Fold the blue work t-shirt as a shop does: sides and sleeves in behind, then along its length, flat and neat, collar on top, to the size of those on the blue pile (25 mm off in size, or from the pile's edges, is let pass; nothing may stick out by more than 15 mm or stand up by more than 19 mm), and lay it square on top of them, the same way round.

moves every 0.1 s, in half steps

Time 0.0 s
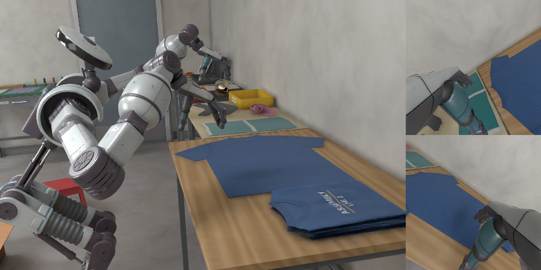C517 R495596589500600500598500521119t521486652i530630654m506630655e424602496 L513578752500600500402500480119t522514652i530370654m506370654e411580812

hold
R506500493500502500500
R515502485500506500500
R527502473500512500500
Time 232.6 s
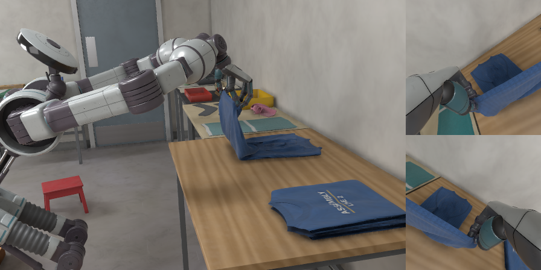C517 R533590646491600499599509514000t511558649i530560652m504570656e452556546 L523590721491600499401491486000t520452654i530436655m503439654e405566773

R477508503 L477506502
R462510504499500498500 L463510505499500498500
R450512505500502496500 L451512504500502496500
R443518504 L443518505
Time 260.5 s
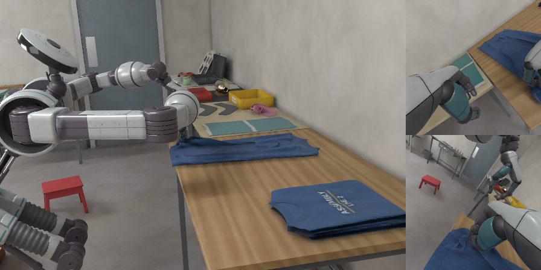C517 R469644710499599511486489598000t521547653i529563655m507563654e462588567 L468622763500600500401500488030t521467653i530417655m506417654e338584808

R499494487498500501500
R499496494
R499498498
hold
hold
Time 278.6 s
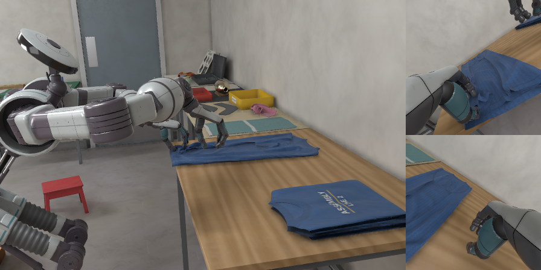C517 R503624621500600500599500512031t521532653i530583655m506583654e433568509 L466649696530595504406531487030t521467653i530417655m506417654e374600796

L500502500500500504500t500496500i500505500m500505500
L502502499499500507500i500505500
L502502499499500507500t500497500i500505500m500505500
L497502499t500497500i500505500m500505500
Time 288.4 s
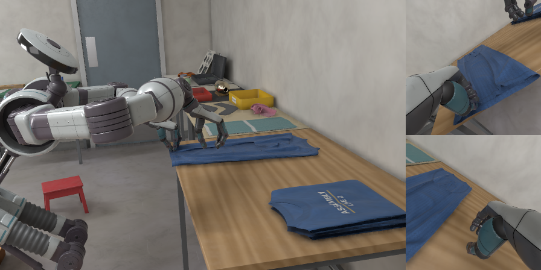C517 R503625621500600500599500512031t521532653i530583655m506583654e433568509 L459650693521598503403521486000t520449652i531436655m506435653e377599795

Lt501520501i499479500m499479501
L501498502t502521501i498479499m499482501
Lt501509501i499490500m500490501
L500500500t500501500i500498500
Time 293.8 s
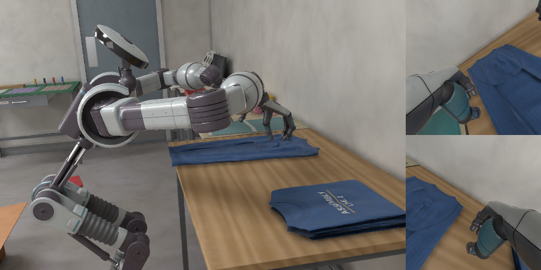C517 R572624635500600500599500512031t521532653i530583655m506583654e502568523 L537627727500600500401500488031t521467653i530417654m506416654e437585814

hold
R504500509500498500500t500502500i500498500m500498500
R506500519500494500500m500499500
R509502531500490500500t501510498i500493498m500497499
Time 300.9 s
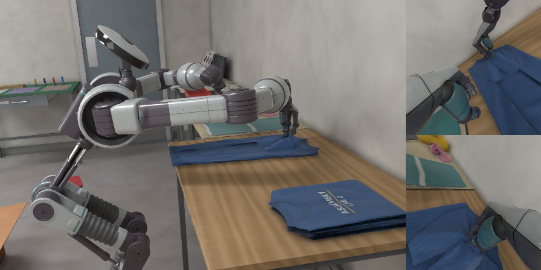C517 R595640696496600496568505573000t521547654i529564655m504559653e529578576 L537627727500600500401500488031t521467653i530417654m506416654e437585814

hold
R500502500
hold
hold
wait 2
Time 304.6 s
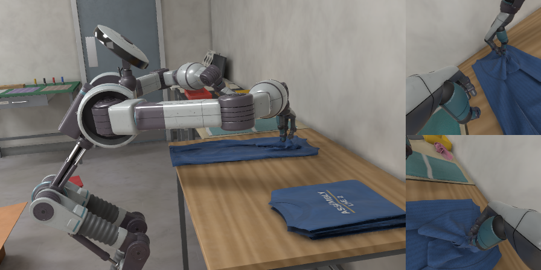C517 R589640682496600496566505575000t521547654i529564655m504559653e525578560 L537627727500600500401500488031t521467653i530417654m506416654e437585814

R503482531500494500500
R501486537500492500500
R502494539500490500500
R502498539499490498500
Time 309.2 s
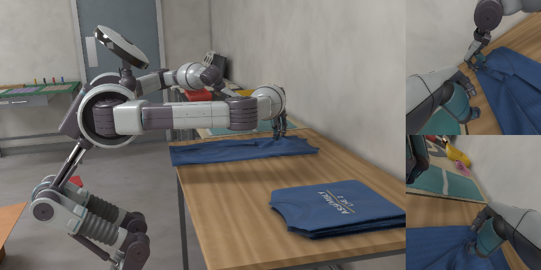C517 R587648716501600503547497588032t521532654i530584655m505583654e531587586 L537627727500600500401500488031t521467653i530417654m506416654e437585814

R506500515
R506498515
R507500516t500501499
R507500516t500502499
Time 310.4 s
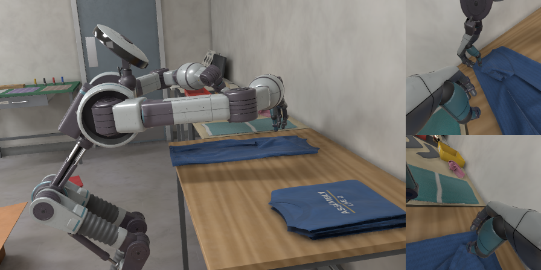C517 R587637718500600501555499584030t521533654i530584654m505583654e531580589 L537627727500600500401500488031t521467653i530417654m506416654e437585814

R482466460498516501500t500500499
R480468454500518500500e491462456
R480474445500518500500
R479474442500518500500
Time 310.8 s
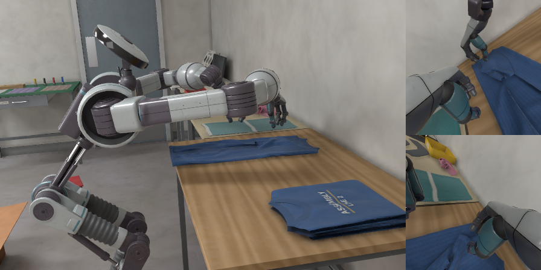C517 R583630707501600500565499576030t521533653i530584654m505584654e529572579 L537627727500600500401500488031t521467653i530417654m506416654e437585814

R477478438499518503500
R475480434499518503500
R476482432498518501500e480478441
R475484430498518501500e477476438
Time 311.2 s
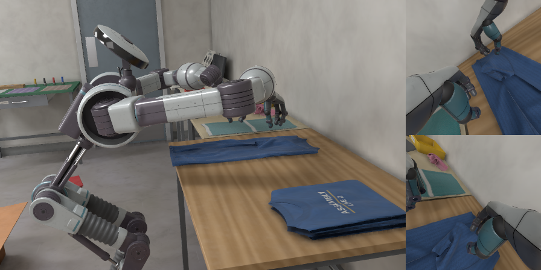C517 R578626693501600500575499566030t521533653i530584654m505584654e525569566 L537627727500600500401500488031t521467653i530417654m506416654e437585814

R472486432501518502500
R472490432499518503500
R471494434498518501500
R471496439498518501500e475490450
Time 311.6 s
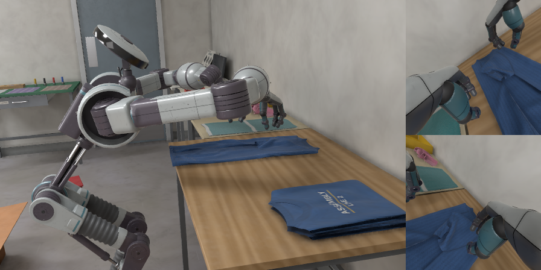C517 R572624678501600501584499555030t521533653i530584654m505584654e520567552 L537627727500600500401500488031t521467653i530417654m506416654e437585814

R468500442498518501500e475488454
R467500445498516501500
R463502446499516503500
R465496446501518502500
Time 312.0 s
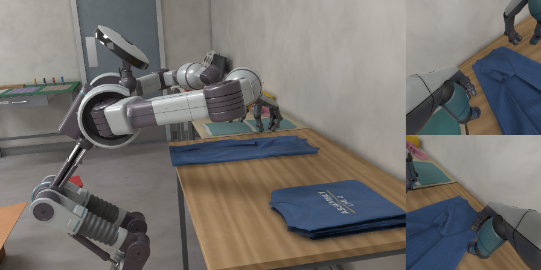C517 R565624666500600501590500544030t521533653i530584654m505584654e515566542 L537627727500600500401500488031t521467653i530417654m506416654e437585814

R462500445498518501500
R459502446498518501500e472494458
R458502449498518501500e473496459
R457502447498518501500e471496460
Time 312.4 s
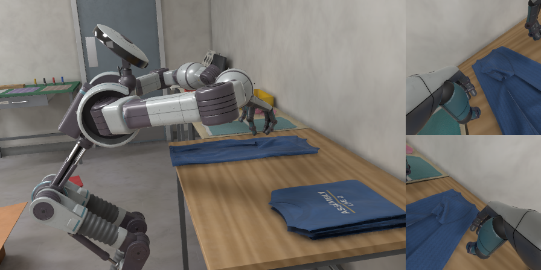C517 R556624654501600500595499531030t521533653i530584654m505584654e509565532 L537627727500600500401500488031t521467653i530417654m506416654e437584814

R457506447499516503500e470498461
R456506450499516503500
R457502453498516501500
R462500458498514501500
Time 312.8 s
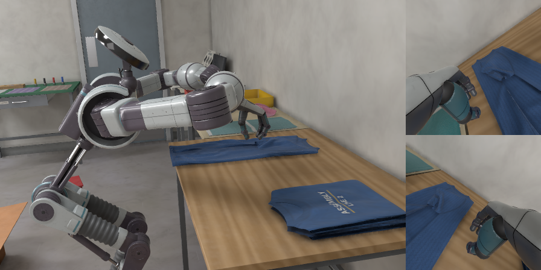C517 R547625643501600500598499519030t521533653i530584654m505584654e502566524 L537627727500600500401500488031t521467653i530417654m506416654e438585814

R468502468498512501500
R480502478498508501500
R489502490
hold
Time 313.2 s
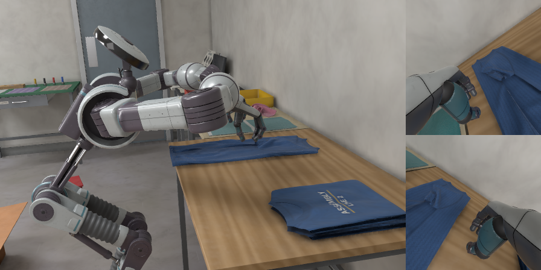C517 R543625639500600500599500514030t521533653i530584654m505584654e499567520 L537627727500600500401500488031t521467653i530417654m506416654e437585814

hold
hold
B497500500
B489500500
B477500500
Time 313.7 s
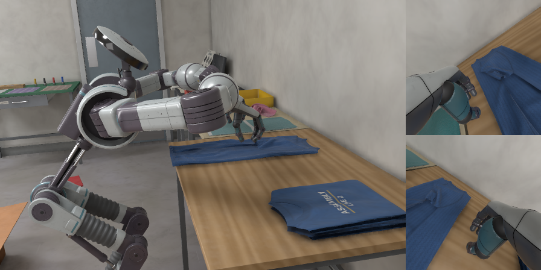C517 R541626639500600499599500514030t521533653i530584654m505584654e498567520 L535628727499600500401499488031t521467653i530417654m506416654e436585813

B464500500
B453500499
B445500499
R497498499 B439500500
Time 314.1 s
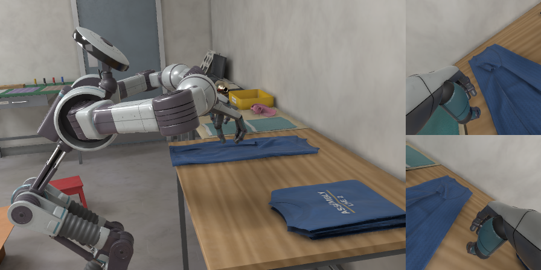C517 R520625634500600500599500514030t521533653i530584654m505584654e479567516 L514627722500600500401500488031t521467653i530417654m506416654e418585809

B436500500
B435500499
B437500499
B441500500
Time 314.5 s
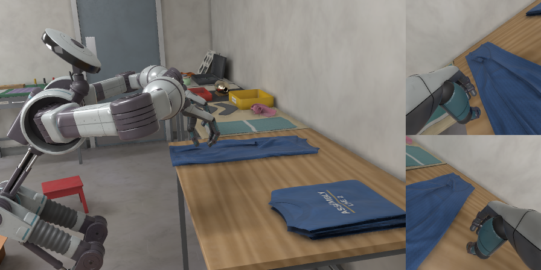C517 R492625628500600500599500514030t521533653i530584654m505584654e452567510 L486627716500600500401500488031t521467653i530417654m506416654e391585804

B448500500
B457500499
B467500499
B479500500
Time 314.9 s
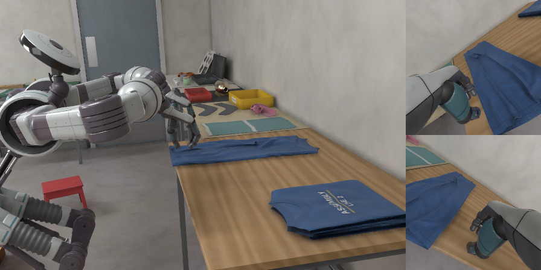C517 R475625624501600500599499514030t521533653i530584654m505584654e432567506 L469627713500600500401500488031t521467653i530417654m506416654e372585800

B491500500
hold
R507504501501502502500
hold
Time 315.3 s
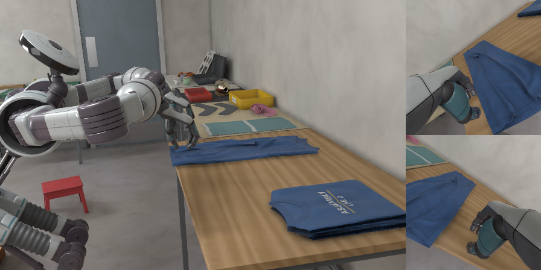C517 R475625625500600500599500513030t521533653i530584654m505584654e430567505 L469627713500600500401500488031t521467653i530417654m506416654e370586800

R497498499500500500500
hold
hold
hold
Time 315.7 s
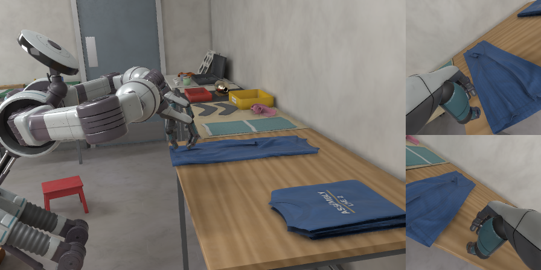C517 R474625624500600500599500513030t521533653i530584654m505584654e430567505 L469627713500600500401500488031t521467653i530417654m506416654e370585799

R497502512499500498500i500499500m500499500 L495504498499500498500t500499500m500501500
R492502526500500496500i501500500m501500500 L486506493500500496500t500497500i500503500m500503500
R485506540501500493500t501508499i500495499m500498500 L478510490501498493500t501493498i500504499m500502499
R481510550501498493500t500500501i500499500m500499500 L475514489502498490500t500499500i500500501m500501500
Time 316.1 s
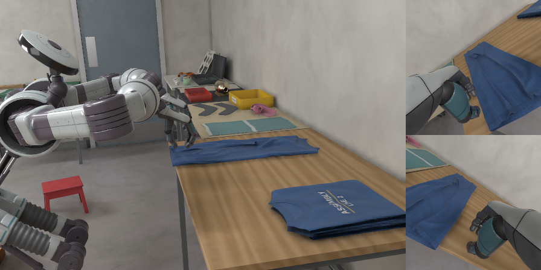C517 R472626631504600501599496513026t522536653i530581654m506583654e434567509 L466629711504600500401504487024t522463652i530419654m506419654e368586800

R479516555500498491500t500501500m500499500e539492553 L472520486502498490500i500499500
R479518557502500490500t501510498i500493499m500496499e540494555 L471524484501498488500t500493499i500505499m500503500
R480520555502500490500t500501500i500500501m500499500e539498557 L471526484501500488500t500501501i500502500m500501500
R481524550501498488500t500504500i500498500m500499500e537506554 L472524486501500488500t500498500i500502500
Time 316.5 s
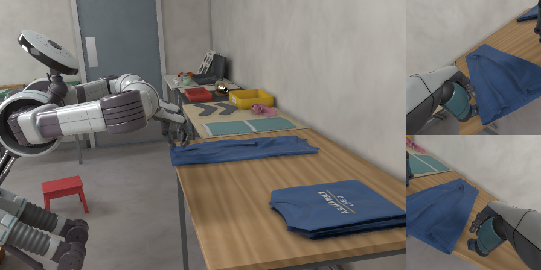C517 R468630643511599502598489514019t522540652i530578654m506580654e442566521 L460633708512599502402513487021t522462653i530421654m506420654e365589801

R483526545501498488500t499495502i500503501e533508551 L475526487501498488500t500504501i500498501
R485530540502500490500t500496501e532514547 L478528490501498488500
R487532534502500490500e528516544 L483528492501498488500e492506501
R489534529501498488500e524518540 L485530491501498488500t500501500e491520504
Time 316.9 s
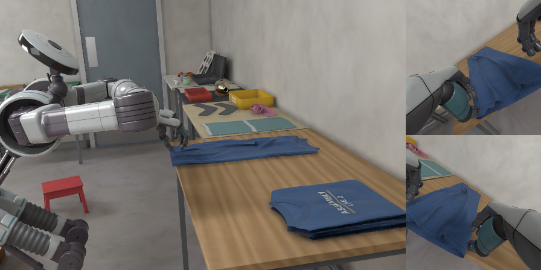C517 R465636651519598503597481514024t522536654i530580655m506580654e449568531 L456639706521598504403522485024t522464653i530420655m506419654e363592802

R489536520501498488500e521522532 L486530493501498488500e491526504
R491536515501500488500e517524529 L492530497501500488500
R493538510502500490500e513528520 L495532498500500491500
R495538504502498490500e509526516 L496534500499500494500
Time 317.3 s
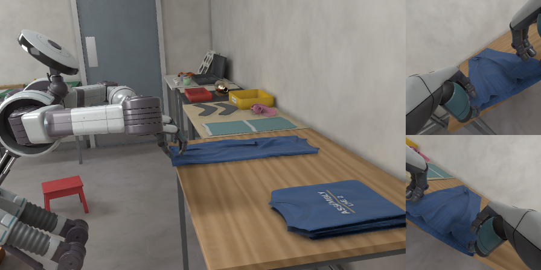C517 R464644654527596505595473515025t522535654i530580655m506580654e452573537 L455646705528596504405529485025t522465653i530420655m506419654e361597802

R496540500500500491500e509528511 L497532499499500494500
R497540499501500493500e507528510 L497530499502500495500
R500532500502500495500 L500522500
R499528498 L498520501501500497500
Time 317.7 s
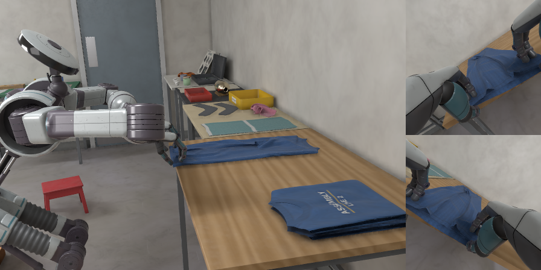C517 R464652654531595505594468515025t522535654i530580655m506580654e454579539 L454652705531595505406532485025t522465653i530420655m506419654e360601802

R500514500499500498500 L500508500
hold
L500500500
Rm500500501
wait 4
R502500499
hold
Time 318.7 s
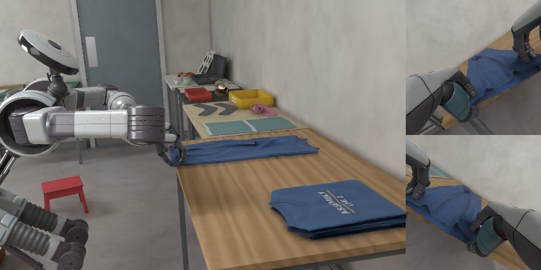C517 R464653654532595505593468515025t522535654i530580655m506580655e454580540 L454652705532594505407533485025t522465653i530420655m506419654e360602802

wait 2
R500502500 L500502500
R500504500
R500506500 L500504500
hold
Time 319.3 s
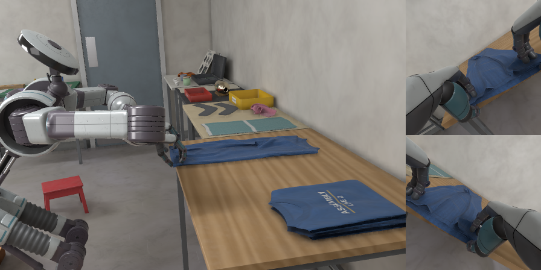C517 R464653654532595505593467515025t522535654i530580655m506580655e454581540 L454653705532594505407533486025t522465653i530420655m506419654e360602802

R500504500
Rm500500499
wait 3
Rt500504500i500496500m500499501 Lt500498500i500503500m500502500
Rt500506500i500494500m500497501 L500502500t500495500i500505500m500504500
R498502501m500496501 Li500506500m500504500
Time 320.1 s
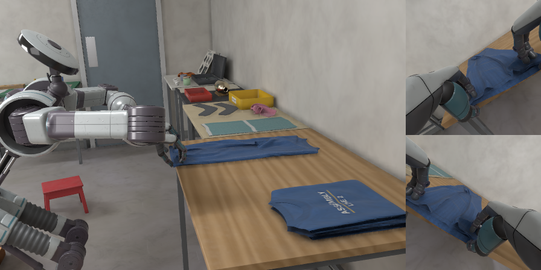C517 R464653654532594505593467515021t522538654i530578655m506580654e454581540 L454653705532594505407533486022t522463653i530421655m506421654e360602802

R498504501t500506499i500493499m500495500 Lt500496500i500506500m500504500
Rt500505500i500493500m500494500 Lt500496500i500507499m500505500
Rt500505500i500493500m500499500 Li500508499
Ri500493499 Lt500496500i500508499m500505500
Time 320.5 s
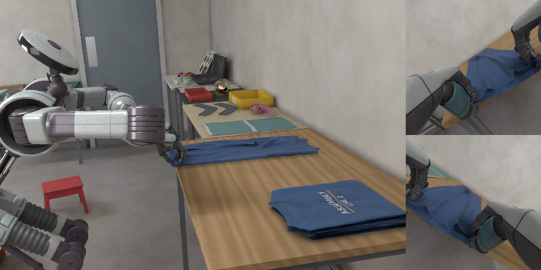C517 R464653654533594505593467515011t522544654i530573656m506578655e454581540 L454653705533594505407533485012t522458653i530426655m506426654e360602802

Rt500505500i500493499m500500499 Lt499496500i500502499m500505500
Rt500506499i500496498 Lt499496500m500505500
Rt500507499 Lt499496500m500505500
Rt500506498i500492498m500498500 Lt500496500m500501499
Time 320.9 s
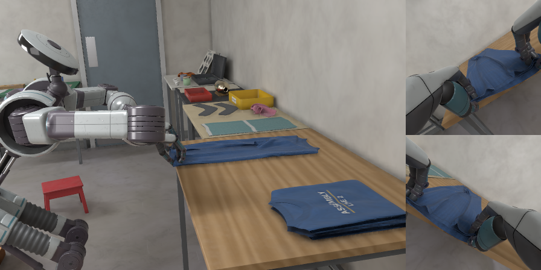C517 R463653654533594505593467515009t522546654i530572656m506578655e454581540 L454652705533594505407533486006t522454653i530427654m506429655e360602802

Rt501519493i499483495m500493498 Lt500495500i500499500m500501499
Rt503531486i499475490m501489495 Lt500495500
Rt504535484i498472488m501488495 Lt500495500
Lt500494500
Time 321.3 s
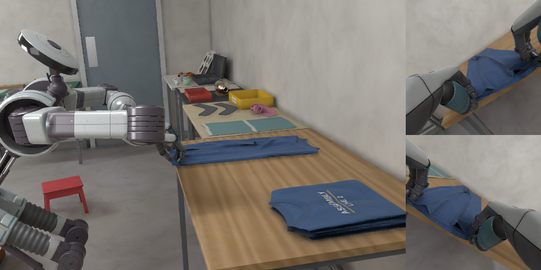C517 R463652654533594505593467514000t522552652i534569655m506572652e454581540 L454653705533594505407533486002t522450654i530426655m506429655e360602802

Lt501489496i500506498m500504498
Lt502476490i499515495m500509496
Rm500493497 Lt504465482i499523491m501513494
Ri496473487 Lt504465483i499522491
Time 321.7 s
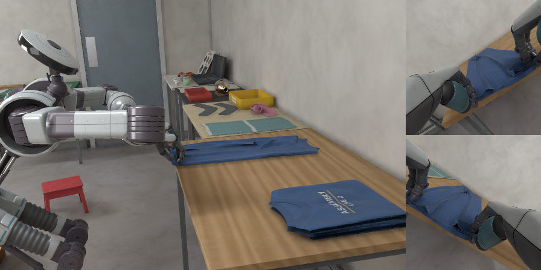C517 R463652654533594505593467515000t521553652i532569656m506571652e454581540 L454653705533594505407533486000t522446653i529428654m506432653e360602802

R499508498 L500504500t504467483
hold
R499506498t505530485 L498504501
R497506499 L497502499
R497506499 L497502499
